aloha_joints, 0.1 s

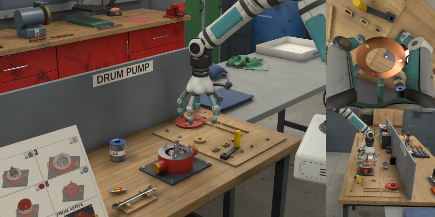R joints 13 23 107 -1 50 -58, 555 -116 991, -1 -1 -100, 70 72 -1, 117, tips 0 -69 147, 64 -21 147, 38 53 147, -38 53 147, -64 -21 147. Torso joints 701. Base. Camera -1 1384 1613, 40 -85 -35, -91 -42 -1
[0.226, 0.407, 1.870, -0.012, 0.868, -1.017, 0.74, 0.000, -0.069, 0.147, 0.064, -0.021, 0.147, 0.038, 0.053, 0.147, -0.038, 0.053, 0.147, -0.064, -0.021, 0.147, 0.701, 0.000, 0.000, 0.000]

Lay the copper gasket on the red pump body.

[0.145, 0.412, 1.874, -0.007, 0.854, -0.922, 0.64, 0.000, -0.067, 0.147, 0.058, -0.020, 0.147, 0.037, 0.050, 0.147, -0.037, 0.051, 0.147, -0.058, -0.019, 0.147, 0.701, 0.000, 0.000, 0.000]
